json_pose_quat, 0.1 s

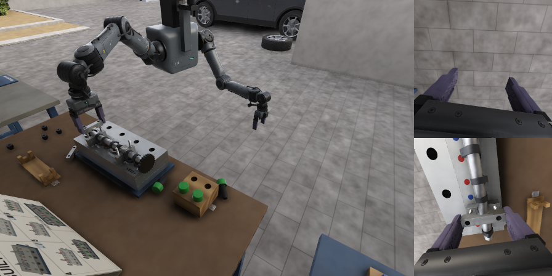R 390 -777 1035, 0 0 -100, 15 -99 0, 79. L 615 183 667, 0 0 -100, 0 100 0, 94. Base. Camera 1196 -1005 1526, -53 59 -61, 74 67 1
{"right": {"position": [0.390, -0.777, 1.035], "rotation": [0.000, 0.997, 0.077, 0.001], "gripper": 0.079}, "left": {"position": [0.615, 0.183, 0.667], "rotation": [0.000, 0.000, 1.000, 0.000], "gripper": 0.094}, "base": [0.000, 0.000, 0.000]}

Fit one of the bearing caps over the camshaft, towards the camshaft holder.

{"right": {"position": [0.389, -0.777, 1.021], "gripper": 0.069}}
